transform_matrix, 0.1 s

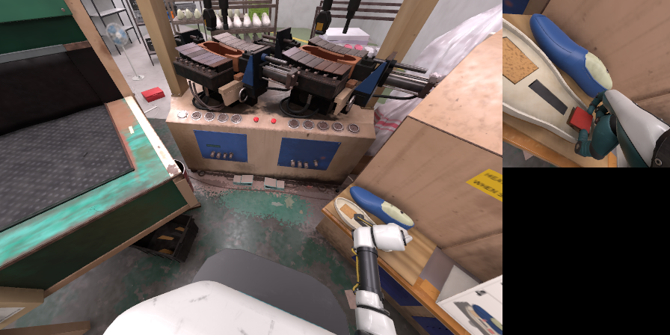R 438 -424 754, -9 -27 -96, 82 -56 8, 19, tips 17 23 107, 18 69 108, 6 45 63, -10 43 56, -22 42 51. Base. Head 19 50. Camera 72 22 1478, 59 21 -78, 33 -94 -1
matrix: 0.562 0.822 -0.094 0.438 0.779 -0.564 -0.273 -0.424 -0.277 0.080 -0.957 0.754; gripper: 0.019; thumb: 0.017 0.023 0.107; index: 0.018 0.069 0.108; middle: 0.006 0.045 0.063; ring: -0.010 0.043 0.056; little: -0.022 0.042 0.051
base: 0.000 0.000 0.000
head: 0.336 0.871

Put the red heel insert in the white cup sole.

matrix: 0.561 0.822 -0.098 0.438 0.779 -0.564 -0.275 -0.424 -0.281 0.078 -0.957 0.751; gripper: 0.004; thumb: 0.017 0.028 0.105; index: 0.018 0.063 0.105; ring: -0.010 0.042 0.056; little: -0.021 0.041 0.051
